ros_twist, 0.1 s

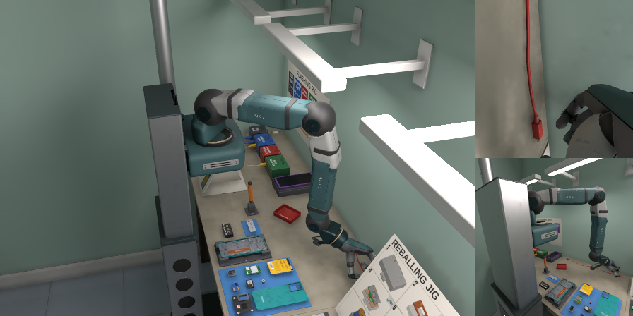R 460 -367 28, 5 -72 -69, 100 5 2, 25, tips 17 19 107, 16 75 108, 7 44 75. Base. Camera -139 -1260 1095, 18 83 -52, 97 -23 -3

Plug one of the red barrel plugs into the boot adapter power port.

twist: {linear: {x: 0.006, y: -0.001, z: -0.073}, angular: {x: 0.01, y: 0.06, z: 0.02}}
gripper: {position: 0.031}
thumb: {thumb_x: 0.000, thumb_y: 0.000, thumb_z: 0.000}
index: {index_x: 0.000, index_y: 0.000, index_z: 0.000}
middle: {middle_x: 0.000, middle_y: 0.000, middle_z: 0.000}
cmd_vel: {linear: {x: 0.000, y: 0.000}, angular: {z: 0.00}}
